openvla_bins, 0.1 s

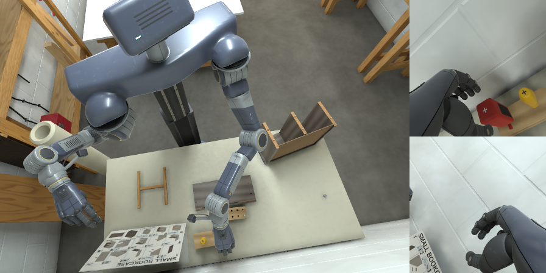R -355 256 682, 30 76 58, 58 34 -74, 30, tips 15 24 124, 23 69 125, 6 69 126, -10 40 66, -21 39 59. L 64 429 898, 8 40 91, -17 -90 41, 62, tips 15 -9 124, 21 -85 126, 4 -86 125, -12 -86 122, -28 -88 109. Base. Camera 2031, -8 -40 -91

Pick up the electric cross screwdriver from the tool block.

128 128 128 128 128 128 80 128 128 128 128 128 128 128 128 128 128 128 128 128 128 128 128 128 128 128 128 128 164 128 128 128 128 128 128 128 128 128 128 128 128 128 128 128 128 128 128
